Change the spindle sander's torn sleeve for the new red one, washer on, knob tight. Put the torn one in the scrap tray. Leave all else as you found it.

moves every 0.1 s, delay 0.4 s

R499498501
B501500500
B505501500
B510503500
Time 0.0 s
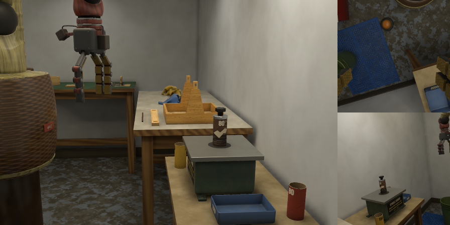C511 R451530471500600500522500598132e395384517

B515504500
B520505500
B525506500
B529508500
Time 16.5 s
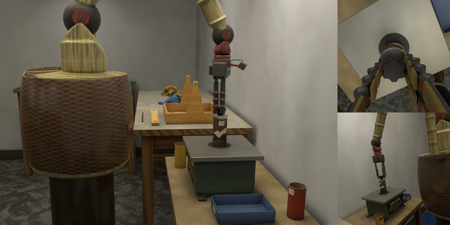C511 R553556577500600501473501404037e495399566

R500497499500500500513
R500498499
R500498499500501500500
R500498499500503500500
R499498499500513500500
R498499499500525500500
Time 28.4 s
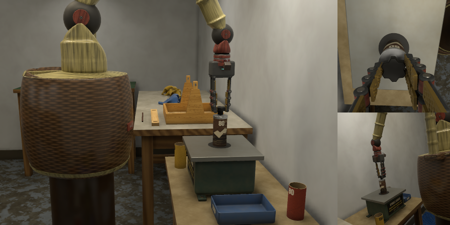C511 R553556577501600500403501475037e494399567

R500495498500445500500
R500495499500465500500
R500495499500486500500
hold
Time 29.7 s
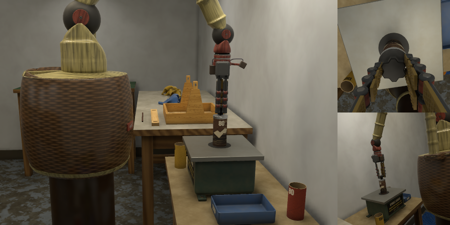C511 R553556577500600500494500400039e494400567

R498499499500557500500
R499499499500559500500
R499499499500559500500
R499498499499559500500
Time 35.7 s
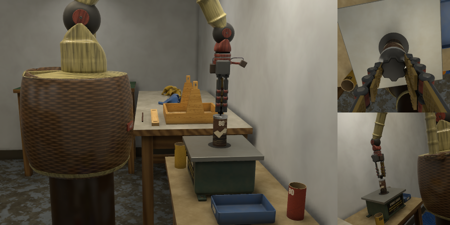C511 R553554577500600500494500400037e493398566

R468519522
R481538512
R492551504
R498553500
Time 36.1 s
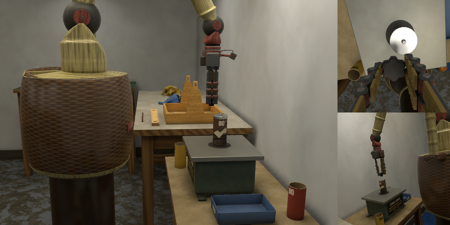C511 R542548585501600500494500400037e484392570

R499551498
R498547498
R497538499
R498527499
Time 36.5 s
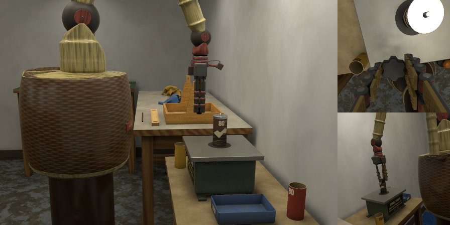C511 R533561592500600500494500400037e488399576

R499518499
R499512499
R499506499
hold
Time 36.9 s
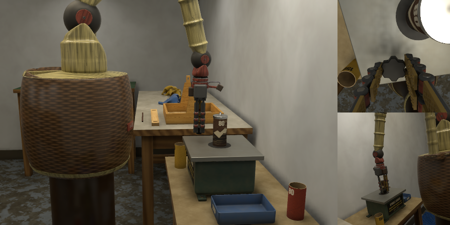C511 R533581592499600500494500400037e498413580

hold
hold
hold
R499499499500500500520
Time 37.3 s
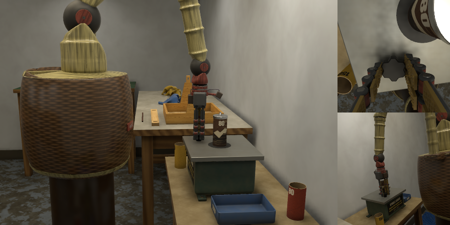C511 R533587592500600500494500400037e501418581

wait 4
R499497499
R499489499
R499478499
R499464500
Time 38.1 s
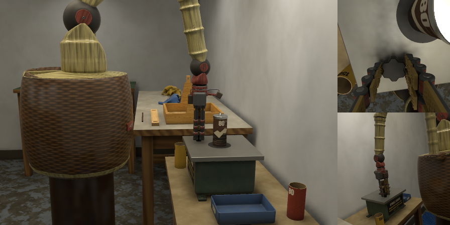C511 R533587592500600500494500400040e501418581

R499454500
R499448499
R499447499500501500514
R502448497500506500500
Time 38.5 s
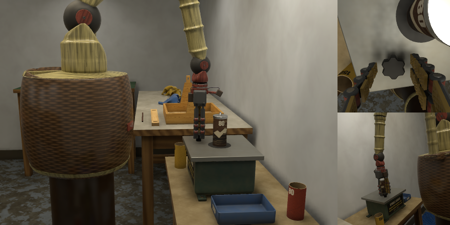C511 R533583591500600500494500400058e499415580

R506453495500512501500
R511469491500524501500
R516486488500534501500
R518497485499539501500
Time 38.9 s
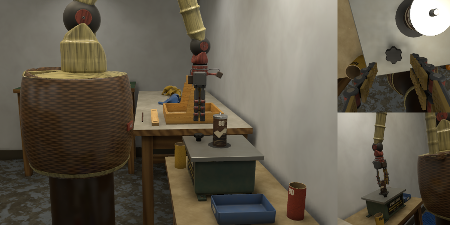C511 R533564591501600501493501400057e489400576

R519498485499539500500
R517498485500539500500
R516498485500539499500
R516499485499539499500
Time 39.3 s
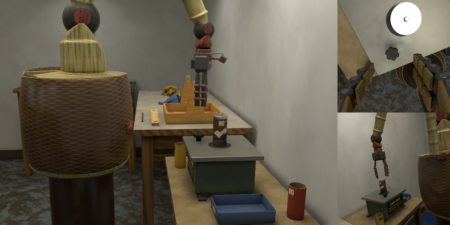C511 R537551588500600501463501407071e483393572

R517499486499538500500
R515503488500534500500
R512508490500527500500
R507514493500517499500
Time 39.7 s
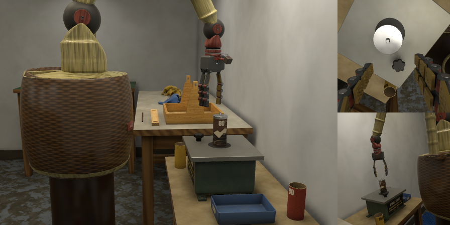C511 R546551582500600501419500441071e487395569

R503516496500509499500
R499517498
R498515499499501500479
R499509499
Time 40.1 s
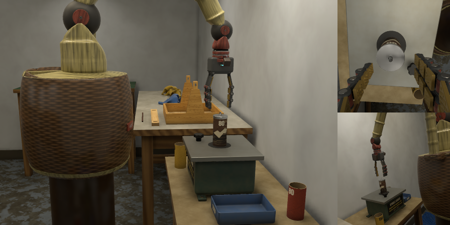C511 R552553577500600500401500486071e492398567

hold
hold
hold
hold
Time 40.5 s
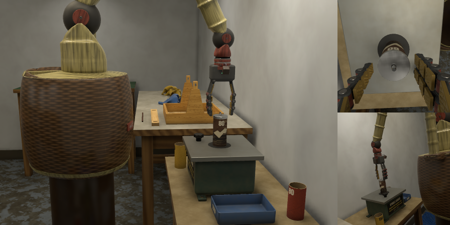C511 R553560576500600500400500494072e496403567

Re510497501
Re510497501
hold
R499498500501500500493
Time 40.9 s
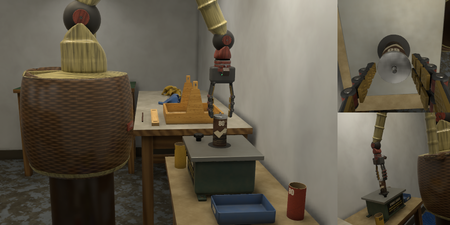C511 R553561576500600499400500494058e497403567

R498498500501500500504
hold
hold
hold
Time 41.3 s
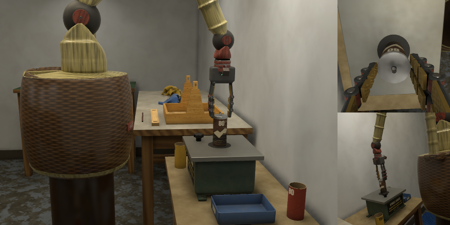C511 R553561576500600499400500494056e498402567

hold
hold
R498497499
hold
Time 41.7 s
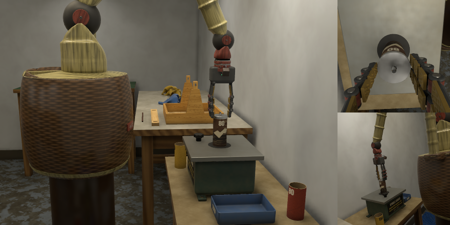C511 R553561576500600500400500494056e498402567

R498497499
hold
hold
R498489499
R497479498
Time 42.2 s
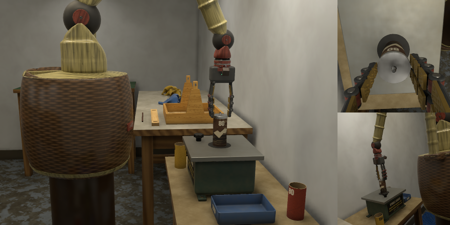C511 R553561576500600500400500494056e498402567

R494472494
R489474487
R480482474
R472492463
R467498457
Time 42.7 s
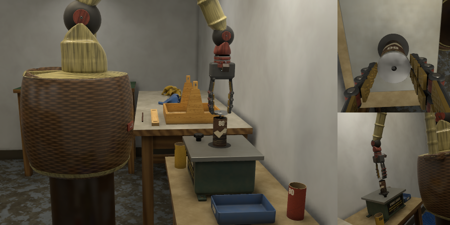C511 R553556576500600500400500494056e496399567

R467502458499500500500
R474516467
R482532478
R491547490
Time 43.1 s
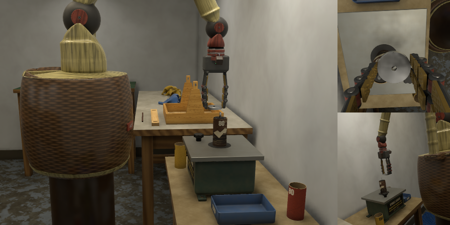C511 R544550565500600501400500494056e488393561

R498552497
R499552499
R498548499
R497537499
